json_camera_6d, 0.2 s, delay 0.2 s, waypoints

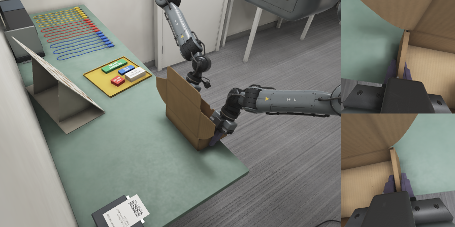R 39 -39 1124, -45 82 36, -55 -57 61, 18. L 162 111 1005, -44 80 41, -55 -60 58, 13. Base. Camera 1622, 3 -71 -70
{"right": {"position": [0.039, -0.039, 1.124], "rotation": [-0.708, -0.077, -0.702, -0.546, -0.572, 0.613], "gripper": 0.018}, "left": {"position": [0.162, 0.111, 1.005], "rotation": [-0.710, -0.031, -0.704, -0.550, -0.599, 0.582], "gripper": 0.013}, "base": [0.000, 0.000, 0.000]}

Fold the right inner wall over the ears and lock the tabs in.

{"right": {"position": [0.034, -0.022, 1.146], "rotation": [-0.709, -0.056, -0.703, -0.538, -0.601, 0.591], "gripper": 0.010}, "left": {"position": [0.160, 0.112, 1.009], "rotation": [-0.697, -0.050, -0.716, -0.551, -0.601, 0.579], "gripper": 0.004}, "base": [0.000, 0.000, 0.000]}
